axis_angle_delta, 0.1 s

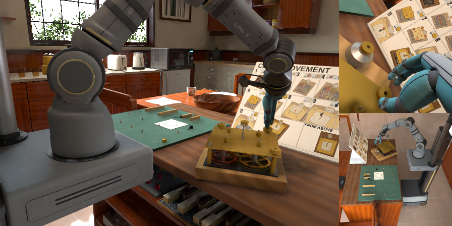R 523 -183 116, -1 -1 -100, 92 38 -1, 31, tips 13 18 104, 20 61 106, 6 61 105. Base. Camera -145 -499 323, 65 71 -26, 74 -67 1

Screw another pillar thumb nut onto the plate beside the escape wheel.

position: 0.0 -0.2 -0.1; rotation: 0.02 0.00 1.00 37.3; gripper: 3.1; thumb: -0.1 0.0 0.0; middle: 0.0 0.0 0.0
base: 0.0 0.0 0.0
